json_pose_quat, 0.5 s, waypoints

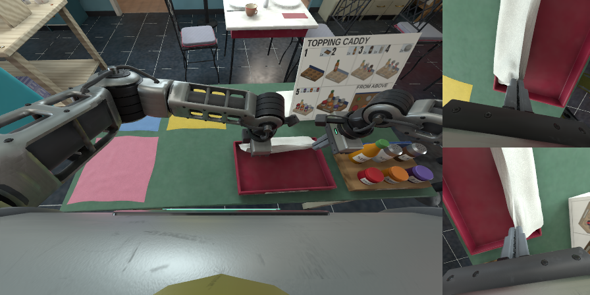R 345 -326 93, 13 8 -99, 99 4 13, 2. L 338 -109 94, 14 -7 -99, -99 -4 -14, 2. Base. Head 0 62. Camera 104 0 531, 47 0 -88, 0 -100 0
{"right": {"position": [0.345, -0.326, 0.093], "rotation": [0.021, 0.688, 0.722, 0.072], "gripper": 0.002}, "left": {"position": [0.338, -0.109, 0.094], "rotation": [0.025, -0.717, 0.693, -0.073], "gripper": 0.002}, "base": [0.000, 0.000, 0.000], "head": [0.000, 1.081]}

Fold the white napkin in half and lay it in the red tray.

{"right": {"position": [0.322, -0.326, 0.075], "rotation": [0.044, 0.688, 0.718, 0.092], "gripper": 0.001}, "left": {"position": [0.314, -0.110, 0.076], "rotation": [0.047, -0.717, 0.689, -0.096], "gripper": 0.000}}
